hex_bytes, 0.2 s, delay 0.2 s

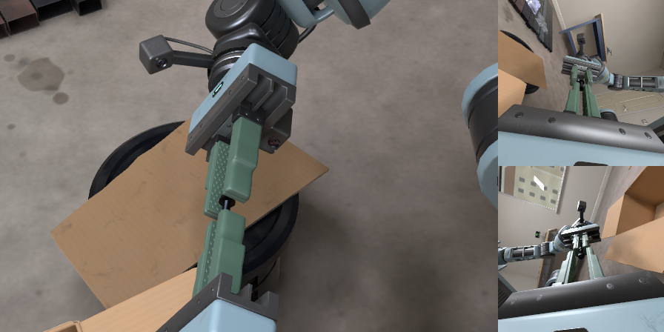R -13 522 412, -10 -1 -100, -51 86 4, 22. L -14 523 375, 10 0 99, 49 -87 -5, 8. Camera 889, 1 76 65, 100 -1 0

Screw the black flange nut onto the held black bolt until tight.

8037FF7FA8107FD24FCF5800800800800800800FFF
